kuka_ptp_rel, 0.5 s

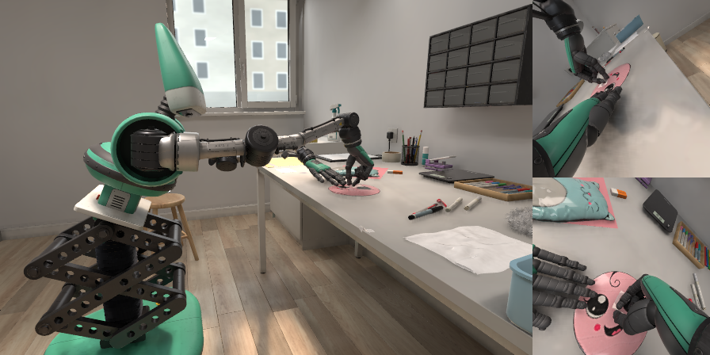R joints 110 1 -39 26 36 -87 15, 779 -128 765, -31 0 -95, 95 0 -31, 0, tips 16 38 123, 16 55 124, 7 44 72, -10 40 64, -21 39 58. L joints 90 19 -49 59 88 -64 -47, 733 22 701, 9 -22 -97, -33 91 -24, 32, tips 56 -104 75, 27 -145 96, 4 -156 98, -18 -146 96, -40 -124 84. Torso joints 45. Camera 213 -1064 1009, 25 95 -20, 96 -26 -2

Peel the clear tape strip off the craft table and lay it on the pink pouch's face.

R: PTP_REL {A1 -2.09, A2 1.71, A3 0.07, A4 5.31, A5 -0.07, A6 -1.59, A7 1.48}
R: GRIP(16.9)
R: SET_thumb({thumb_x -0.1, thumb_y -7.3, thumb_z 0.1})
R: SET_index({index_x -0.1, index_y 2.6, index_z 0.2})
R: SET_middle({middle_x -1.0, middle_y 0.0, middle_z 0.6})
L: PTP_REL {A1 -0.08, A2 0.10, A3 0.03, A4 0.14, A5 0.00, A6 0.00, A7 0.03}
L: GRIP(27.5)
L: SET_index({index_x 0.2, index_y 0.4, index_z -0.6})
L: SET_middle({middle_x 0.2, middle_y 1.9, middle_z 1.9})
L: SET_ring({ring_x -0.1, ring_y 1.1, ring_z 1.0})
